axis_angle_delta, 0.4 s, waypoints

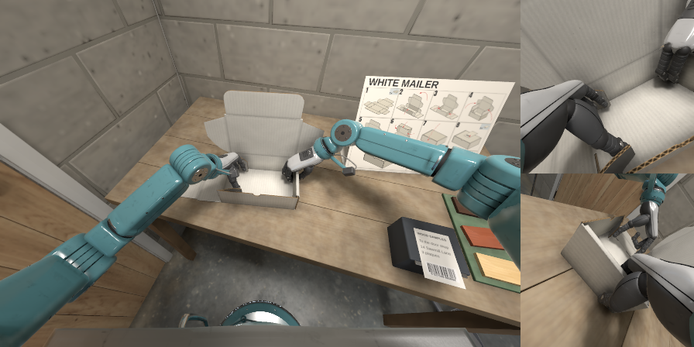R 532 -119 19, 8 0 -100, -1 100 0, 2, tips 14 40 123, 17 58 125, 3 57 124. L 523 62 35, -4 -34 -94, -99 10 0, 53, tips 15 0 125, 16 -93 126, 6 -43 68. Base. Head 0 52. Camera 157 0 521, 62 0 -78, 0 -100 0

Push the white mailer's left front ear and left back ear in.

right position: 0.0 0.0 -0.1; rotation: -0.21 -0.98 -0.05 0.8; gripper: 0.0; thumb: 0.4 3.4 -1.9; index: 0.3 -2.2 -1.0; middle: 0.2 -1.4 -0.7
left position: 0.1 0.6 0.1; gripper: 2.7; thumb: 0.0 -2.2 -0.1; index: 0.0 2.2 -0.1; middle: 0.0 -0.1 -0.2
base: 0.0 0.0 0.0
head: 0.1 0.0
